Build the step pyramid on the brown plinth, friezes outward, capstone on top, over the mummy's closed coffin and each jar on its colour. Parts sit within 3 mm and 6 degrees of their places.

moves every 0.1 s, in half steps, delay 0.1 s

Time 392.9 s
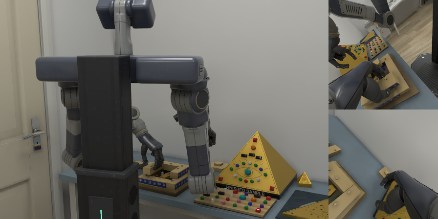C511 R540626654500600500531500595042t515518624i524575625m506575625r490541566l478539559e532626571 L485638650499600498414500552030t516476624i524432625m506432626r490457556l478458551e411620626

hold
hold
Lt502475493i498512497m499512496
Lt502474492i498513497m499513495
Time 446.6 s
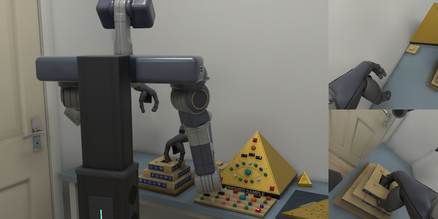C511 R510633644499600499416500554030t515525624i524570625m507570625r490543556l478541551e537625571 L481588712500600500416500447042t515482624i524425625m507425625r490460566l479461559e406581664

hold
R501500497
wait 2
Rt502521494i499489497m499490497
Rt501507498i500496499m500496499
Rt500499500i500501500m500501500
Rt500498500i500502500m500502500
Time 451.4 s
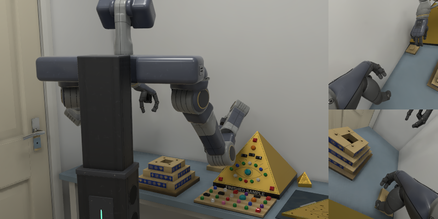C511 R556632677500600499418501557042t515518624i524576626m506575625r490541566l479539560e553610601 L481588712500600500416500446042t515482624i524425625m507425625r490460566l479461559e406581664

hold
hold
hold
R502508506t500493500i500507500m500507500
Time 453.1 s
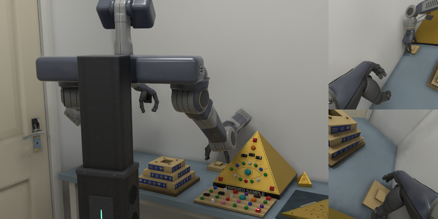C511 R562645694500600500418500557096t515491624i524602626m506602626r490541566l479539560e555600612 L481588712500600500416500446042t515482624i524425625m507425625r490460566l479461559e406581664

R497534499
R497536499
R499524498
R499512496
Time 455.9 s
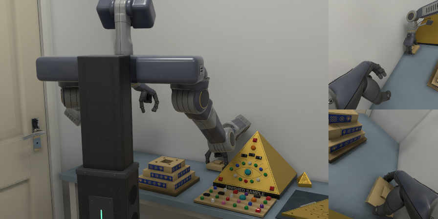C511 R562651694501600500418501558079t516501625i523595626m506595625r490541560l479540554e554601612 L481588712500600500416500447042t515482624i524425625m507425625r490460566l479461559e406581664

R479394482
R459398467501498502500
R434414451t500528499r499501498l500501499
R412444433498498501500
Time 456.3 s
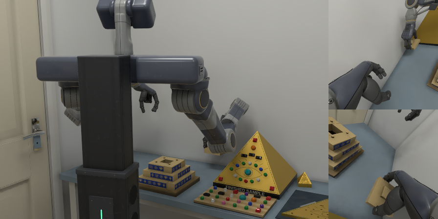C511 R557630690501600501418500557079t516501625i523595626m506595625r490541557l479540552e554602610 L481588712500600500416500447042t515482624i524425625m507425625r490460566l479461559e406581664

R397472421498496501500
R389490417m500484499r500501499l500501499
R389498416498498501500
R388500414498496501500
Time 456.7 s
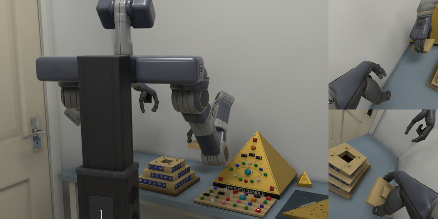C511 R536622675501600501417500556079t515501625i523595626m506595625r490542556l478541551e546613601 L481588712500600500416500447042t515482624i524425625m507425625r490460566l479461559e406581665

R387502416
R392502421498496501500
R406502429
R428506444
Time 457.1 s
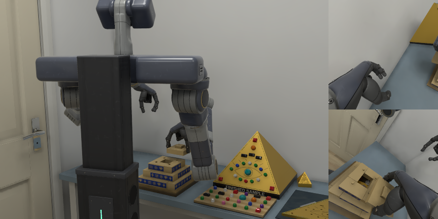C511 R512622657501600500416501554079t515501625i523595626m506595625r490543556l478542551e535621589 L481588712500600500416500447042t515482624i524425625m507425625r490460566l479461559e406581665

R451514462501498502500
R473518477
R490514489
R497508497
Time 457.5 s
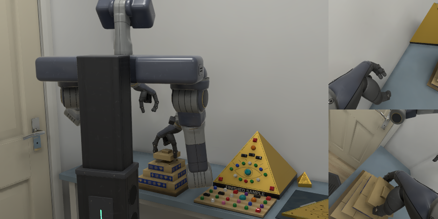C511 R501624648501600500415501553079t515501625i523595626m506595625r490543556l478542551e530624581 L481588712500600500416500447042t515482624i524425625m507425625r490460566l479461559e406581665

hold
hold
hold
Rt499528499
hold
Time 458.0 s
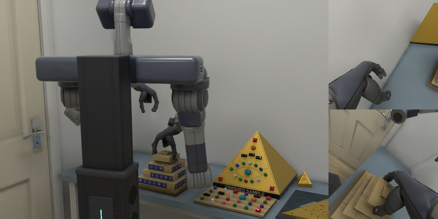C511 R500626648501600500415500553079t515501625i523595626m506595625r490543556l478542551e530625580 L481588712500600500416500446042t515482624i524425625m507425625r490460566l479461559e406581665

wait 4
R501500497
Rt502527499
hold
hold
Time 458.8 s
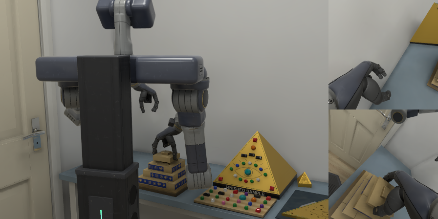C511 R500626648501600500415500553079t514502625i523595626m506595626r490543556l478542551e530625580 L481588712500600500416500447042t515482624i524425625m507425625r490460566l479461559e406581665

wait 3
R501502497
R501504496499500498500
R501508496
R501510496
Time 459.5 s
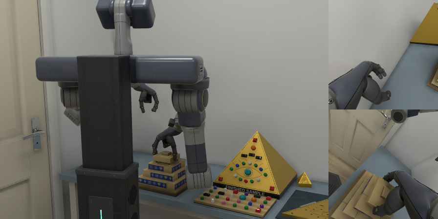C511 R500626647501600500415501553079t515502625i523595626m506595626r490543556l478542551e530625580 L481588712500600500416500446042t515482624i524425625m507425625r490460566l479461559e406581665

R501510497
R500508500
hold
hold
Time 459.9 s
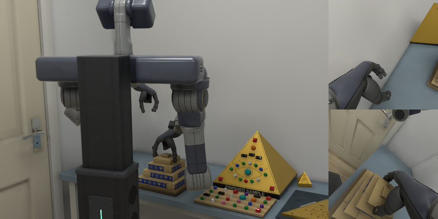C511 R500629647501600500415501553079t515501625i523595626m506595625r490543556l478542551e529625578 L481588712500600500416500447042t515482624i524425625m507425625r490460566l479461559e406581665

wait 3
R501502497t500514501i500493501m500492500
Rt500499500i500499500m500499500
Rt500499500i500501500m500501500
Rt500498500i500503500m500503500
Rt500498500m500504500
Rt500498500i500503500
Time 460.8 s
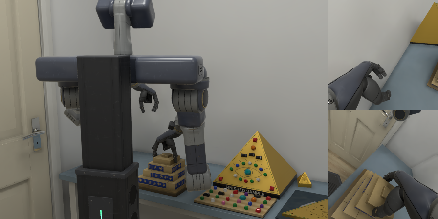C511 R501629647501600500415501553084t515498625i524597626m506597625r490543556l478542551e529625578 L481588712500600500416500446042t515482624i524425625m507425625r490460566l479461559e406581665

Rt500497500m500503500r500499502l500499501
Rt500497500r500498506l501498505
Rt500497500i500501500r500499504l500499504
Rm500501500r500498504l500500504
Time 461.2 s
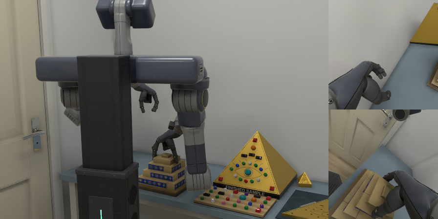C511 R501629647501600500415501553092t514494625i524600626m506601626r490541560l478540554e529625578 L481588712500600500416500447042t515482624i524425625m507425625r490460566l479461559e406581665

Rt501499500r500499505l501499504
Rl501499504
Rt500499500
Rr500500502e511498501
